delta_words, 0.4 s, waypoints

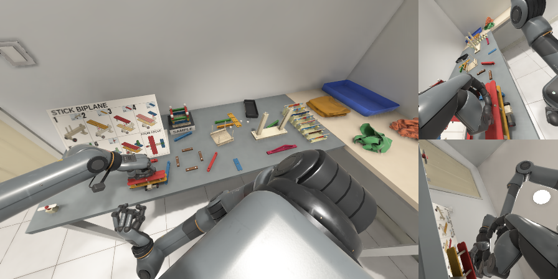R -276 535 162, -4 -22 98, -46 -86 -21, 15, tips 17 24 107, 26 68 109, 6 44 75, -13 40 66. L -257 527 268, 0 100 0, -84 0 -54, 0, tips 17 -39 107, 24 -50 109, 6 -44 69, -13 -41 61. Base. Camera 609, 0 75 66, 100 0 0

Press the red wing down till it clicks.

R open 1t500500500i500500500m500500500r500500500 L down 16 near 1 tipaway 0t501493496i499506495m500500501r500500500 B500500500
